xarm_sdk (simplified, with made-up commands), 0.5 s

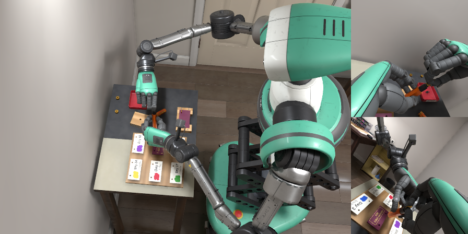R 503 -23 851, -10 47 -87, -18 86 49, 0, tips 17 36 107, 19 55 109, 7 44 74, -10 41 66, -21 39 59. L 498 1 820, 15 -87 -46, -98 -17 1, 10, tips 15 -31 126, 24 -57 126, 5 -56 126, -10 -43 57, -21 -39 54. Base. Camera 381 687 1988, 3 -52 -85, -99 -11 4
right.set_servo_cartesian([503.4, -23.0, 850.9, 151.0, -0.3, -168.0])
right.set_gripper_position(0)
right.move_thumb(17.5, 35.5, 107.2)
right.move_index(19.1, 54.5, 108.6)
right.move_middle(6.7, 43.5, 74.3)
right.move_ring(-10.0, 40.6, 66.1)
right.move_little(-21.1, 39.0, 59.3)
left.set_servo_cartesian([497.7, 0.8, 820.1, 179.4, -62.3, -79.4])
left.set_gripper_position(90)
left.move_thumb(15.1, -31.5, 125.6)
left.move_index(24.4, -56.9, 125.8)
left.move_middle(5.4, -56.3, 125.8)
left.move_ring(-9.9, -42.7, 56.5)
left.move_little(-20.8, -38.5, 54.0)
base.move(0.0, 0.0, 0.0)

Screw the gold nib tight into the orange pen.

right.set_servo_cartesian([503.2, -26.4, 849.8, 160.5, -22.5, -215.0])
right.move_thumb(18.4, 40.7, 103.5)
right.move_index(19.9, 47.9, 103.9)
right.move_middle(6.7, 43.7, 69.6)
right.move_ring(-10.0, 40.6, 61.5)
right.move_little(-20.2, 39.1, 55.9)
left.set_servo_cartesian([497.4, 0.5, 820.9, 179.5, -62.3, -79.5])
left.set_gripper_position(0)
left.move_thumb(17.1, -55.7, 117.4)
left.move_index(21.3, -46.7, 122.0)
left.move_middle(5.0, -44.3, 119.0)
left.move_ring(-10.1, -42.1, 56.5)
left.move_little(-20.5, -39.2, 54.1)
base.move(0.0, -0.1, 0.0)
